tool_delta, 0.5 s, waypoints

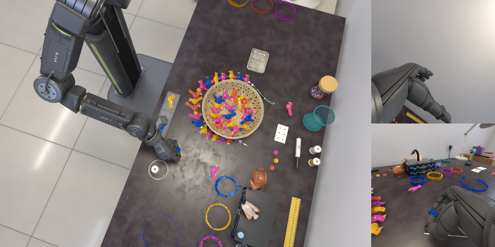R -19 953 172, 57 81 16, 27 0 -96, 7, tips 15 25 90, 15 52 92, 6 37 58, -8 35 51, -18 34 46. L 178 431 481, 1 -12 -99, -100 -4 -1, 81, tips 13 10 103, 18 -89 104, 3 -89 105, -11 -90 102, -24 -88 86. Camera 1756, 1 96 28, 100 -1 0

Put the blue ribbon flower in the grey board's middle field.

R488367502507464485498t500500499i500498499m500500501r500500500l500500500 L500500500500500500500
